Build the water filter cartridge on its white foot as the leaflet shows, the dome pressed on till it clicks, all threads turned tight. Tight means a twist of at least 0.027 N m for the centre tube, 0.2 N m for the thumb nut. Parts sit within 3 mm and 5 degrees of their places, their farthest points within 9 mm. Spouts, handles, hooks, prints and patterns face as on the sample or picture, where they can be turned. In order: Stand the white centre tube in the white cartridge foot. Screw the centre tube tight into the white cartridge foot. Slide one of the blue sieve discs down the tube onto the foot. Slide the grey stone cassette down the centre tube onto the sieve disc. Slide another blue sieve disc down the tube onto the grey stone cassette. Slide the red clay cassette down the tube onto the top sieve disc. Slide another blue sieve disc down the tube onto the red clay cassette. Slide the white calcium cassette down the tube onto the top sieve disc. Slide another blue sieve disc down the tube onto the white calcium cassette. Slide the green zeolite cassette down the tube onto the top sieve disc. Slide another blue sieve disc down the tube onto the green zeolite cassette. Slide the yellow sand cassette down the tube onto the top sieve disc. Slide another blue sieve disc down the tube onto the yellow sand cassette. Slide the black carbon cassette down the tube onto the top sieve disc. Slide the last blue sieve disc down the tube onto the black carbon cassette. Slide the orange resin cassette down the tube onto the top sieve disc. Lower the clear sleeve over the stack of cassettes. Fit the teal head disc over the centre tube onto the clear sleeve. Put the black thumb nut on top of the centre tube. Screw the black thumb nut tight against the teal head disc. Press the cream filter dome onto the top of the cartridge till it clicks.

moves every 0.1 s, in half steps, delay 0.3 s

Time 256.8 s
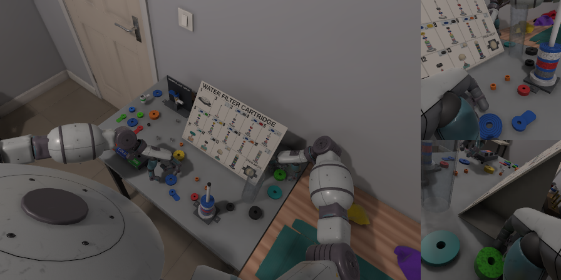C554 R589764398494598484411502546038t522517644i522598645m509555593e594700291 L460756387518588457408500461034t524479639i524405640m509446593e328677355

Rt501504496i501495497
Rt500500502i500499500m500500499
R500500500t499501503i500497500m500500497
Rt499502502i500496500m500499496
Rt500504501m500499496
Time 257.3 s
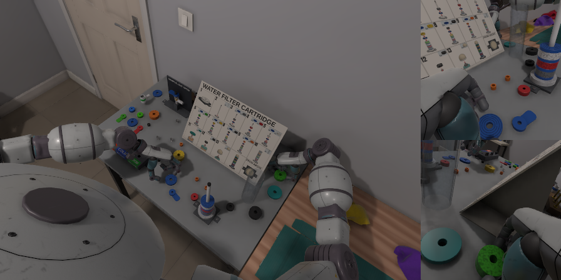C554 R589766398493598484411501546029t524524634i524593636m509555593e594701291 L460756388518588457408500461034t524479639i524405640m509446593e328677355

Rt501504499i501496499m500500496
R500498500m500500496
R500490498m500500496
R503474497m500500496e512488492
R504458493500502500500i500497499m500500496e519482488
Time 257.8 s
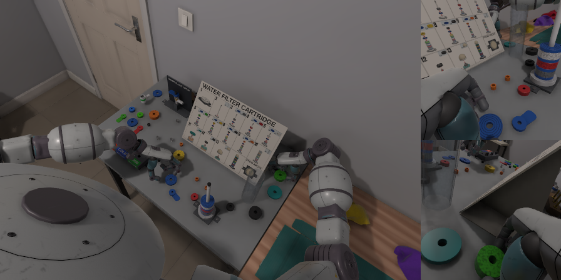C554 R589766398493598484411501546029t524524636i525592636m509554587e594701291 L460756388518588457408500461034t524479639i524405640m509446593e328677355

R507436485500504502500
R512420474498506502500m500500496
R516410465498508502500
R516406456498510502500
R509406451498512502500t500504499m500502499
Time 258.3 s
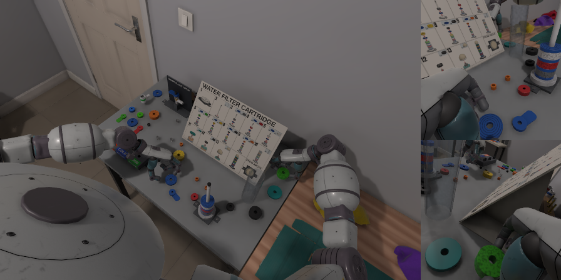C554 R590755395492598484412501548029t524524636i524592636m509554582e597698288 L460756388518588457408500461034t524479639i524405640m509446593e328677355

R499406449500514502500
R483410449500514502500e537472434
R466416450500512502500
R447424453502510500500
R429436458502508498500
